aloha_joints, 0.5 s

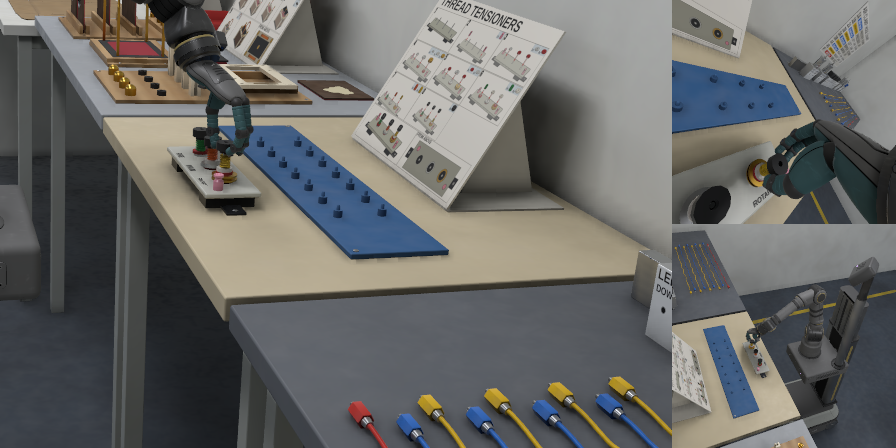R joints 111 10 119 120 -50 61 94, 426 -68 80, -1 0 -100, 46 -89 -1, 28, tips 13 19 104, 20 60 106, 5 59 105. Torso joints 439. Base. Camera 35 -1536 470, 34 89 -31, 94 -33 8
[1.945, 0.169, 2.077, 2.098, -0.879, 1.067, 1.639, 0.35, 0.013, 0.019, 0.104, 0.020, 0.060, 0.106, 0.005, 0.059, 0.105, 0.439, 0.000, 0.000, 0.000]

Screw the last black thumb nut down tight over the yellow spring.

[1.881, 0.915, 1.987, 2.217, -1.094, 0.859, 0.473, 0.33, 0.013, 0.020, 0.104, 0.020, 0.059, 0.106, 0.005, 0.059, 0.105, 0.439, 0.000, 0.000, 0.000]
